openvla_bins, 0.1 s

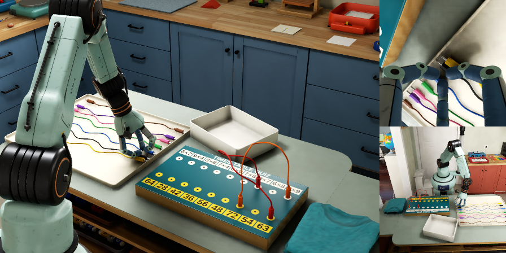R -143 78 1575, 36 82 45, -85 9 52, 12, tips 0 -14 132, 12 7 133, -12 7 133. Base. Camera 1669, -2 -87 -49

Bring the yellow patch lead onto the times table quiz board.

128 129 128 128 128 128 21 128 128 128 128 128 128 128 128 128 128 128 128
